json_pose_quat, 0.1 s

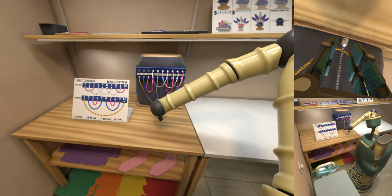R 752 -191 881, 83 -22 -51, 26 96 2, 30. Head -9 28. Camera 140 -14 1289, 87 -14 -47, -16 -99 0
{"arm": {"position": [0.752, -0.191, 0.881], "rotation": [0.490, 0.121, 0.861, -0.056], "gripper": 0.030}, "head": [-0.157, 0.489]}

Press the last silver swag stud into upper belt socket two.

{"arm": {"position": [0.763, -0.195, 0.879], "rotation": [0.513, 0.131, 0.847, -0.039]}}
